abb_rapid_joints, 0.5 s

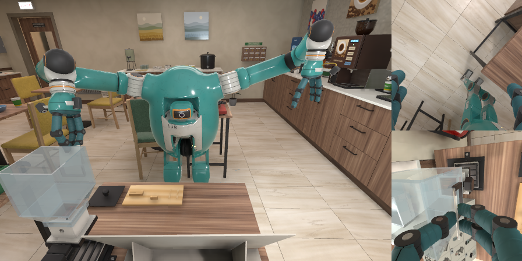R joints 96 79 -64 101 93 -80 -134, 541 -276 352, 39 9 -92, -92 3 -39, 0, tips 0 -7 145, 12 7 147, -12 8 146. L joints 107 120 -73 108 -66 109 -39, 282 494 404, 0 0 -100, 58 -82 0, 126, tips 0 75 145, 12 -74 147, -12 -74 147. Torso joints 475. Base. Camera 999 91 601, -91 -3 -41, -2 100 -2
T_ROB_R: MoveAbsJ [96.2,79.1,-64.4,101.1,92.7,-80.4,-133.6], vmax, fine, tool0;
T_ROB_R: g_MoveTo 0.0;
T_ROB_R: Set_thumb [0.0,-7.3,145.4];
T_ROB_R: Set_index [11.5,7.5,146.7];
T_ROB_R: Set_middle [-11.5,7.9,146.0];
T_ROB_L: MoveAbsJ [107.2,120.2,-73.2,108.2,-66.1,109.3,-39.1], vmax, fine, tool0;
T_ROB_L: g_MoveTo 126.1;
T_ROB_L: Set_thumb [0.0,75.1,145.4];
T_ROB_L: Set_index [11.5,-74.0,146.6];
T_ROB_L: Set_middle [-11.5,-74.0,146.6];
Set_torso [474.6];
Set_base [0.0,0.0,0.0];

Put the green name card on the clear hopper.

T_ROB_R: MoveAbsJ [98.5,75.6,-66.7,102.2,87.3,-84.6,-127.8], vmax, fine, tool0;
T_ROB_R: Set_thumb [0.0,0.6,141.8];
T_ROB_R: Set_index [11.5,1.0,144.3];
T_ROB_R: Set_middle [-11.5,1.9,143.4];
